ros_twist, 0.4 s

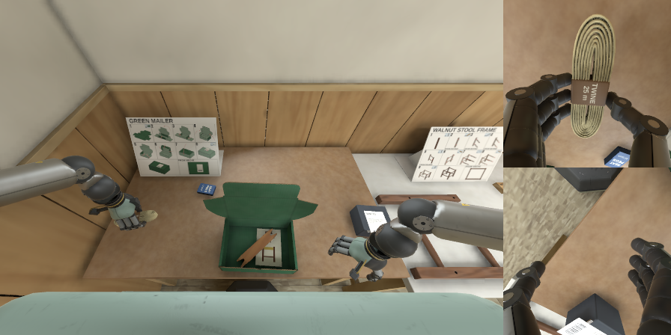R 252 -335 884, -1 0 -100, 71 71 -1, 109, tips 0 -65 145, 23 62 146, 0 62 147, -23 63 147. L 411 454 869, 1 1 -100, 97 24 2, 39, tips 0 31 145, 23 -26 146, 0 -26 147, -23 -25 146. Base. Head 0 52. Camera 128 1 1550, 62 0 -78, 0 -100 0

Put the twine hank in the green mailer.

right_twist: {linear: {x: 0.000, y: 0.000, z: 0.000}, angular: {x: 0.00, y: 0.00, z: 0.00}}
right_gripper: {position: 0.109}
right_thumb: {thumb_x: 0.000, thumb_y: 0.000, thumb_z: 0.000}
right_index: {index_x: 0.000, index_y: 0.000, index_z: 0.000}
right_middle: {middle_x: 0.000, middle_y: 0.000, middle_z: 0.000}
right_ring: {ring_x: 0.000, ring_y: 0.000, ring_z: 0.000}
left_twist: {linear: {x: -0.073, y: -0.217, z: 0.047}, angular: {x: 0.01, y: -0.01, z: -0.19}}
left_gripper: {position: 0.025}
left_thumb: {thumb_x: 0.000, thumb_y: 0.000, thumb_z: 0.000}
left_index: {index_x: 0.000, index_y: 0.000, index_z: 0.000}
left_middle: {middle_x: 0.000, middle_y: 0.000, middle_z: 0.000}
left_ring: {ring_x: 0.000, ring_y: 0.000, ring_z: 0.000}
cmd_vel: {linear: {x: 0.000, y: 0.000}, angular: {z: 0.000}}
head: {pan: 0.00, tilt: 0.00}
